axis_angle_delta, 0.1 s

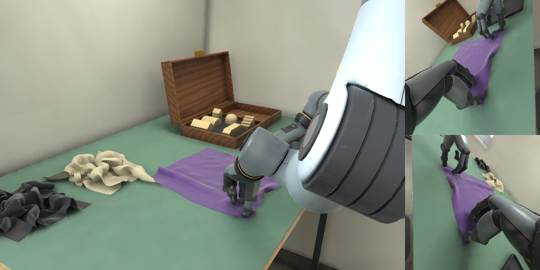R 313 -153 799, 5 6 -100, 71 70 7, 32, tips 17 22 124, 26 71 125, 6 70 125, -13 40 67. L 318 86 799, 5 -6 -100, -70 71 -8, 30, tips 16 -22 124, 25 -67 125, 6 -70 125, -13 -40 67. Base. Camera 43 745 1224, 48 -81 -34, -85 -52 4

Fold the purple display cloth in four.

right position: 0.3 0.3 -0.2; rotation: 0.92 -0.38 -0.02 0.3; gripper: 2.8; thumb: 0.1 0.4 -0.1; index: -0.1 -0.5 0.0; middle: 0.0 -0.5 0.0; ring: 0.0 0.0 -0.1
left position: 0.3 -0.2 -0.2; rotation: -0.86 -0.51 0.06 0.3; gripper: 2.2; thumb: 0.1 -0.7 -0.1; index: 0.0 0.2 0.0; middle: 0.0 0.4 0.0; ring: 0.0 0.0 0.0
base: 0.0 0.0 0.0
